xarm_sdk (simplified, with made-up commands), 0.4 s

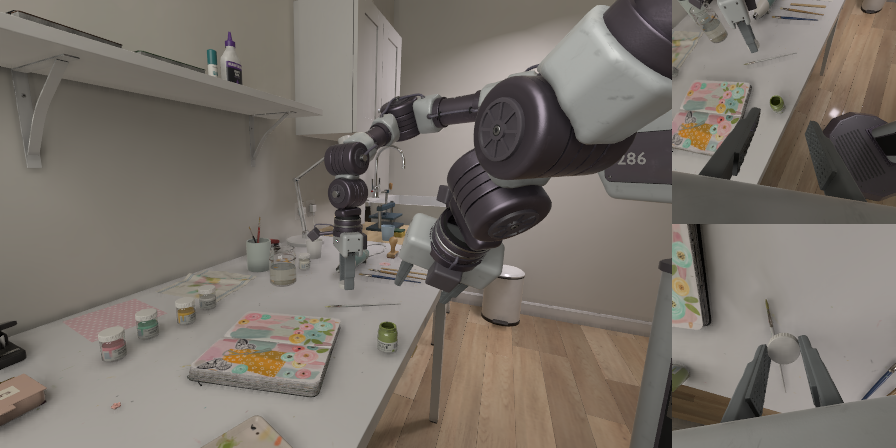R 407 -453 48, 0 -1 -100, -9 -100 1, 37. L 395 -150 156, -14 -71 -69, -82 48 -32, 60. Camera 663 257 339, -30 -94 -18, -95 31 0
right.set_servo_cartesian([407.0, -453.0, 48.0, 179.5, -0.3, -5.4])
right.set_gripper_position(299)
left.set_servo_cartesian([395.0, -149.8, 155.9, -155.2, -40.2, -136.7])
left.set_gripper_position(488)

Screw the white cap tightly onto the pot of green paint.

right.set_servo_cartesian([404.3, -391.1, 59.8, 179.9, 0.2, 41.5])
right.set_gripper_position(0)
left.set_servo_cartesian([403.6, -198.9, 66.3, -168.7, -65.8, -112.3])
